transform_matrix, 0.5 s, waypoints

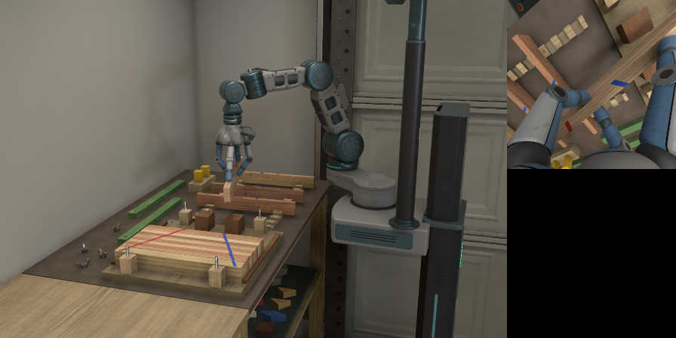R 492 160 176, 0 -1 -100, 95 30 0, 13, tips 0 -15 156, 119 0 142, 0 16 157, -119 0 142. Base. Camera -253 1741 679, 38 -88 -27, -92 -39 -1
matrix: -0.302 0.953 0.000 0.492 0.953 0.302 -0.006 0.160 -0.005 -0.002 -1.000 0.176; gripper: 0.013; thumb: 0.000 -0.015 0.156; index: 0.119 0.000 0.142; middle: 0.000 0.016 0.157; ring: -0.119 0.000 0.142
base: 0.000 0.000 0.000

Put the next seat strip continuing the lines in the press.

matrix: -0.844 0.536 0.030 0.482 0.536 0.844 -0.010 0.283 -0.031 0.007 -1.000 0.174; gripper: 0.000; thumb: 0.000 0.008 0.141; index: 0.112 0.000 0.147; middle: 0.000 -0.020 0.129; ring: -0.113 0.000 0.147
